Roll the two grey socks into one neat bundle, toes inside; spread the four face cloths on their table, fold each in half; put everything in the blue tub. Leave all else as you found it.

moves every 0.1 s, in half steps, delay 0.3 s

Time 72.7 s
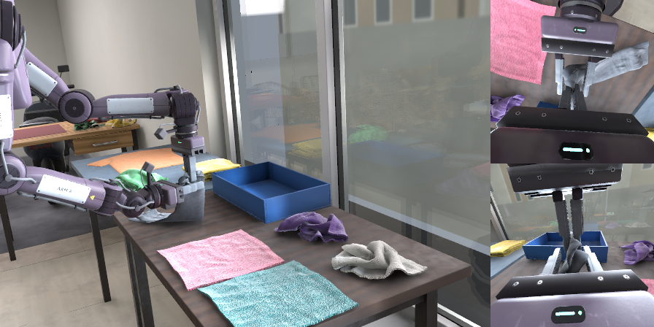C514 R457602599578500563563500422044e362558505 L453598596500600500437500578004e375538604

R498500499500500500460
R498498499500500500460
R498498499
hold
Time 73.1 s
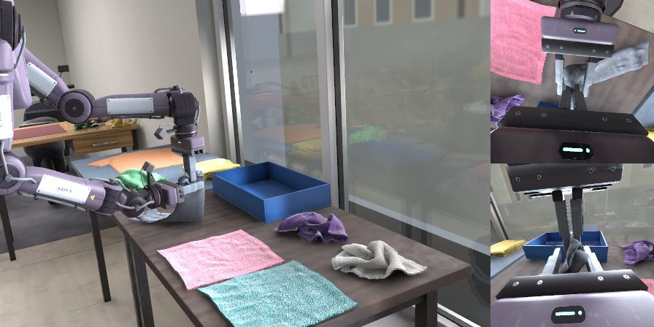C514 R457602599578500563563500422044e362558505 L453598595500600500437500578004e375538604

R497498500500500500469
hold
R496498502
hold
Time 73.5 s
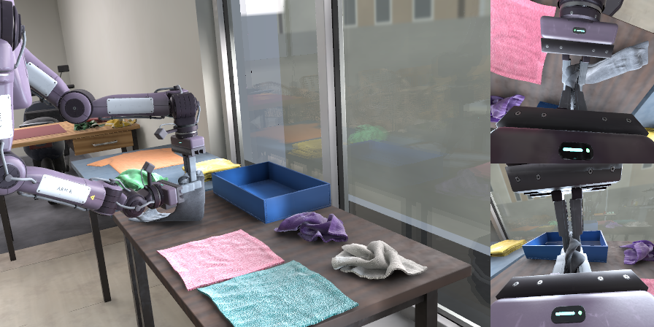C514 R457602599578500563563500422017e362558505 L453598595500600500437500578004e376538604

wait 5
L500496497498500499510
L500496497498500499508
hold
hold
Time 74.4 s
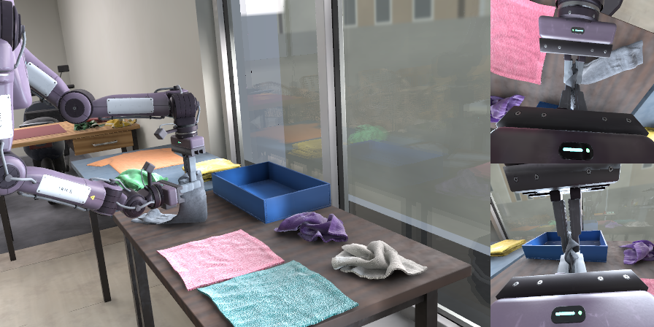C514 R457602599578500563563500422006e362558504 L453598596500600500438500578004e375538604

L496496499500498500510
L496494499
L498494499500500500523e507492507
L498492499e510488510
